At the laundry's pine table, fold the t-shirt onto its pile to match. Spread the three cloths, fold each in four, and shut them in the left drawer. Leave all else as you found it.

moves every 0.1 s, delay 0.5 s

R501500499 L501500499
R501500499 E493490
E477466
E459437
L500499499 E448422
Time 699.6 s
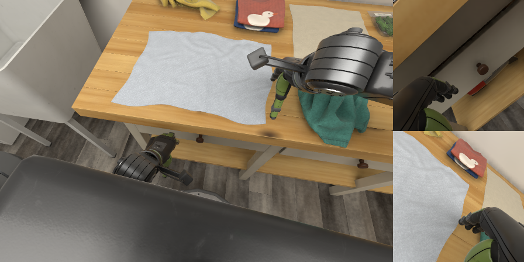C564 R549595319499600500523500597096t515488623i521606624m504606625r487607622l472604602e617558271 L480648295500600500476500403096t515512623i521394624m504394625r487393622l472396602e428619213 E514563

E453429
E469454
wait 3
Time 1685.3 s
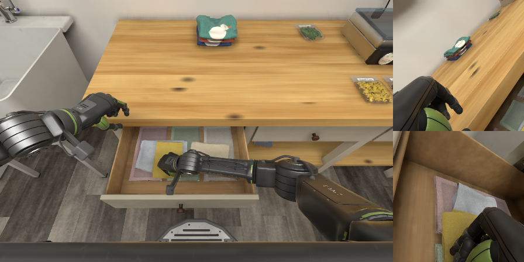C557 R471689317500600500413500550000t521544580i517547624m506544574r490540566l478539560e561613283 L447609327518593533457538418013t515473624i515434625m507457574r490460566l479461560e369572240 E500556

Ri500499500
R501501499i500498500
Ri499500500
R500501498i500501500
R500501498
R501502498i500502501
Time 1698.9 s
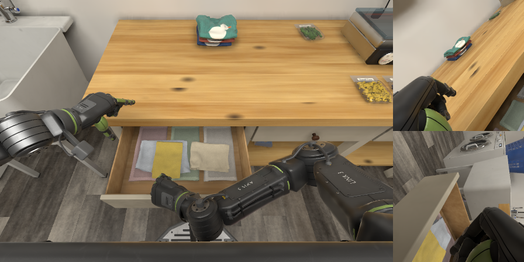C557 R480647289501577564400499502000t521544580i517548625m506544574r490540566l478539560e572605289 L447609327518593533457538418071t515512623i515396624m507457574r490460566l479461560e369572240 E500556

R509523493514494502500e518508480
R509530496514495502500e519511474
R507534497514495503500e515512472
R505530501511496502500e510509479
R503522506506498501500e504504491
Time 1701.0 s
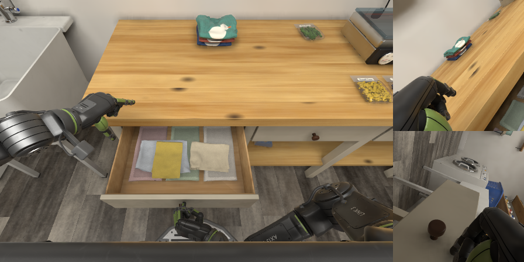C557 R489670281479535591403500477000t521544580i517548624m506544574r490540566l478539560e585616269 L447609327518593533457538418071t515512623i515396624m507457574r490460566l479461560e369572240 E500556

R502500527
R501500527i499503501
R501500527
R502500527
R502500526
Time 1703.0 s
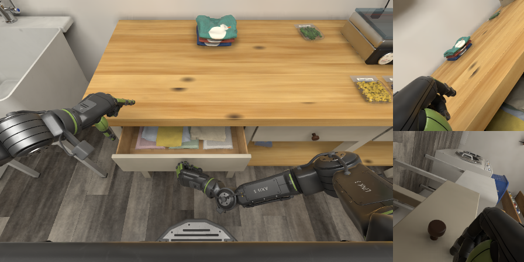C557 R489670322478535591403501477000t521544580i517548624m506544574r490540566l478539560e583605285 L447609327518593533457538418071t515512623i515396624m507457574r490460566l479461560e369572240 E500556

R500499525i499506502e491495508
R501499525501500501500e490496508
R500499525
R500499525
R500498526
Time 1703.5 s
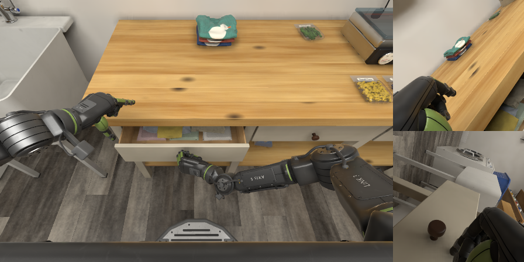C557 R489670332478535591403501477000t521544580i517547624m506544574r490540566l478539560e581603288 L447609327518593533457538418071t515512623i515396624m507457574r490460566l479461560e369572240 E500556

R500498525
R500498522i499506502
R500498519
R500498516i499507502
R500498513
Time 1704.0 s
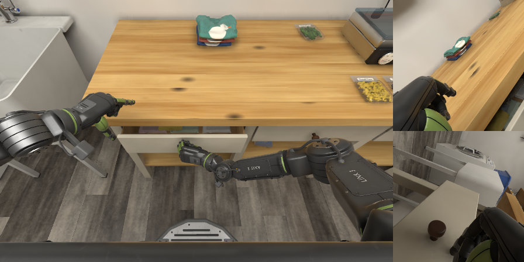C557 R489671343478534591403500476000t521544580i517547624m506544574r490540566l478539560e578601291 L447609327518593533457538418071t515512623i515396624m507457574r490460566l479461560e369572240 E500556

R500498511i499506502
R500498510i499505501
R500498509
R500498508i499506502
R500498506i498508502
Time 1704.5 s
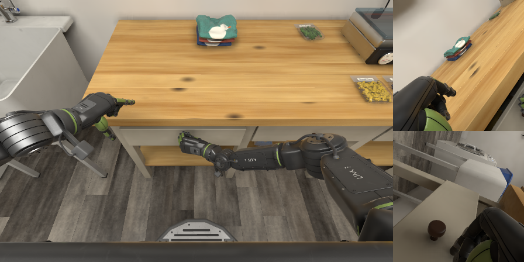C557 R489671352478534591403500477000t521544580i517548624m506544574r490540566l478539560e575600293 L447609327518593533457538418071t515512623i515396624m507457574r490460566l479461560e369572240 E500556

hold
hold
Ri498508502
Ri498509502
hold
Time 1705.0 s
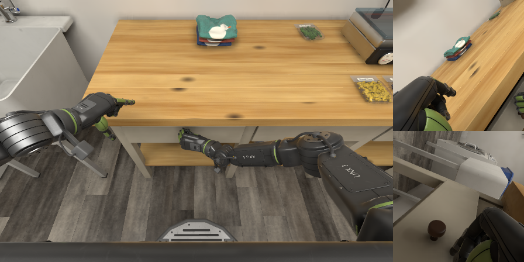C557 R489671356478534591403500477000t521544580i517547624m506544574r490540566l478539560e573599294 L447609327518593533457538418071t515512623i515396624m507457574r490460566l479461560e369572240 E500556

hold
hold
Ri498510503
hold
hold
Ri499507502
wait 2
Ri499505501
hold
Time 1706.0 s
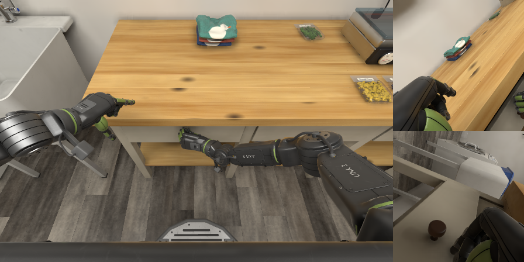C557 R489671356478534591403500477000t521544580i517550625m506544574r490540566l478539560e573599294 L447609327518593533457538418071t515512623i515396624m507457574r490460566l479461560e369572240 E500556

hold
Ri499503501
Ri499504501
Ri499503501
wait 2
Ri499503501
Ri499502501
R500498504
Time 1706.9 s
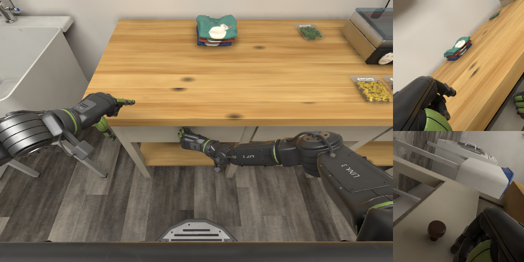C557 R489671356478534591403500477000t521544580i517550625m506544574r490540566l478539560e573599294 L447609327518593533457538418071t515512623i515396624m507457574r490460566l479461560e369572240 E500556

R500498505i500502500
R501497506
R501497506
R501498507i499504501
R501498507i499505501
R502498506
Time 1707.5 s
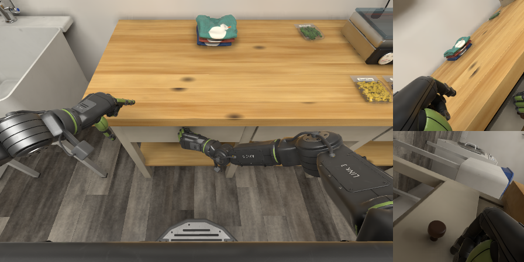C557 R489671357478534591403500476000t521544580i517549625m506544574r490540566l478539560e573599294 L447609327518593533457538418071t515512623i515396624m507457574r490460566l479461560e369572240 E500556

R502497507
hold
hold
hold
R502498502
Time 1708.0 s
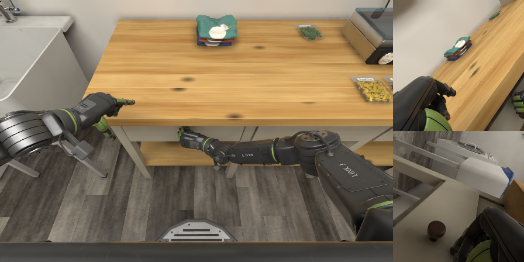C557 R489671358478535591403500476000t521544580i517547624m506544574r490540566l478539560e572599294 L447609327518593533457538418071t515512623i515396624m507457574r490460566l479461560e369572240 E500556

R501498495
R500498484i498506502
R500499472i499504501e507503495
R501499465i500499500e510503494
R502499464500501500500
R503500465498503500500
R504499468496506500500
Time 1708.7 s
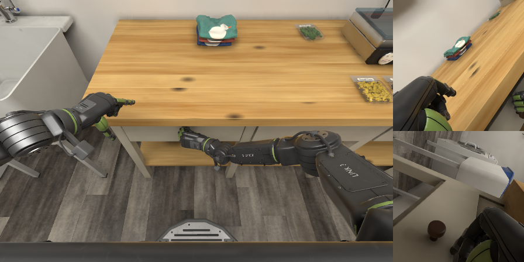C557 R489670358478534591403500477000t521544580i517548625m506544574r490540566l478539560e572599294 L447609327518593533457538418071t515512623i515396624m507457574r490460566l479461560e369572240 E500556

R509496469494509500500e510503493
R514495469493512500500e511500494
R520494470492513500500
R525493471491514500500
R527491473491514500500
